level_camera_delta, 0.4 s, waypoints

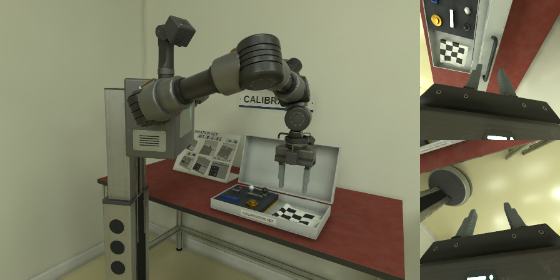R 263 290 826, 0 100 0, 84 0 -54, 60. L 410 178 1391, 0 100 0, 54 0 84, 35. Base. Camera 553, 1 19 98, 100 -3 0

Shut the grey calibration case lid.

R500499500 L502550497 B500500500
